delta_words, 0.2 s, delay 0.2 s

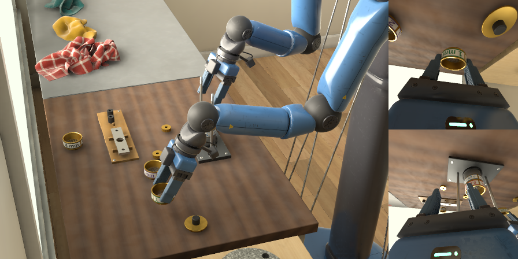R 48 902 1554, -37 92 -13, 55 10 -83, 63. L -77 953 1168, -45 88 -14, 29 0 -96, 56. Base. Camera 1028, 0 55 83, 100 0 0

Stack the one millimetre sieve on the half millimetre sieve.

R left 40 up 11 away 30 tipaway 6 ccw 16 tipright 2 open 17 L right 72 up 12 away 73 tipaway 0 close 10 B500500500
